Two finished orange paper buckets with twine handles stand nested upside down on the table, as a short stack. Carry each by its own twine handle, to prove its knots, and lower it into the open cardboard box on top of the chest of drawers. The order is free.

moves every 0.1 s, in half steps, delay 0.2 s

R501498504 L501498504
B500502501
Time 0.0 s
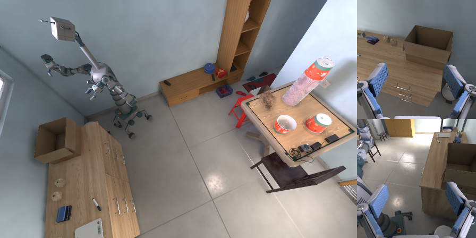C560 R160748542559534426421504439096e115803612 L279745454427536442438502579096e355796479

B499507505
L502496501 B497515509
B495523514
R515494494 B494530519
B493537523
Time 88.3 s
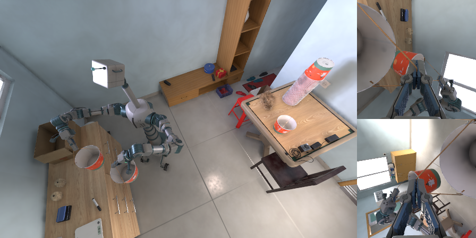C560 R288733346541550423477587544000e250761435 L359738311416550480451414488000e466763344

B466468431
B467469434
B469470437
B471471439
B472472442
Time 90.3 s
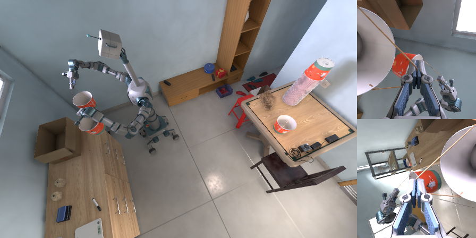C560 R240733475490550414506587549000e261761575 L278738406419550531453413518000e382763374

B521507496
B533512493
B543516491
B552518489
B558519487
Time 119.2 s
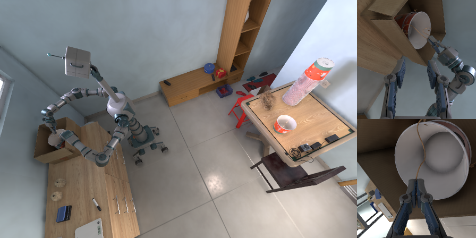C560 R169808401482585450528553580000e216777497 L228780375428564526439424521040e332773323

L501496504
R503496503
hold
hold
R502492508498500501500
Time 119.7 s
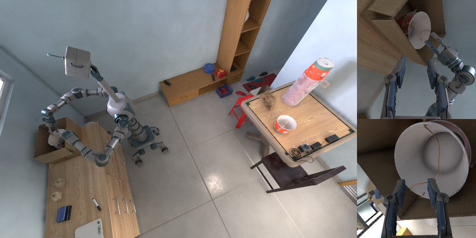C560 R169808401482585450528553580040e216777497 L228780375428564526439424521040e332773323

R505484517
R510470530496500501500
R516456545494500502500
R520442559490500503500
R522436565490500503500
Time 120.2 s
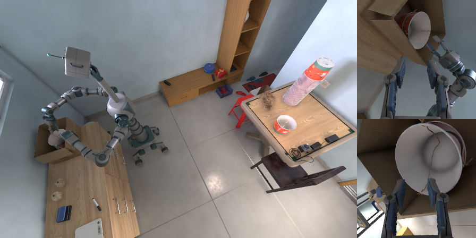C560 R171801408481583448528556578040e215775505 L228780375428564526439424521040e332773323

R523432570488500503500
R524430572486498504500
R524430572486498504500
R525430570486500504500
R522442558490500503500
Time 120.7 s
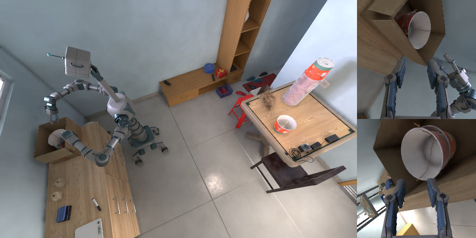C560 R177784426478575438525566571040e218772527 L228780375428564526439424521040e332773323

R515458541492498502500
R508476523
R505490509
hold
hold
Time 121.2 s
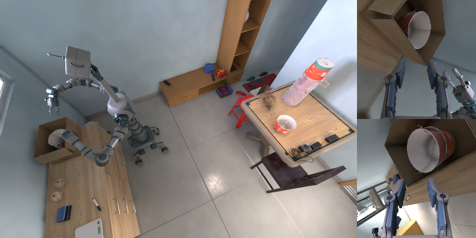C560 R180776434477572434523570568040e221772536 L228780375428565526439424522040e332773323

R502496501
hold
hold
R502496499
hold
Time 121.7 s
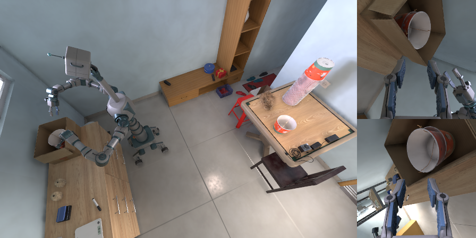C560 R180776434477572434523570568040e221772536 L228780375428565526439424522040e332773323

hold
hold
hold
hold
hold
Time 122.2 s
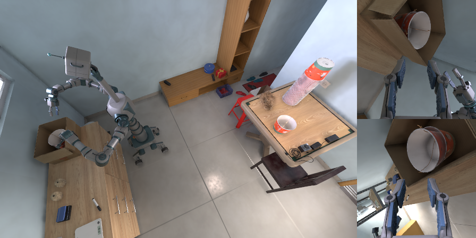C560 R180776434477572434523570568040e221771536 L228780375428565526439424522040e332773323

done
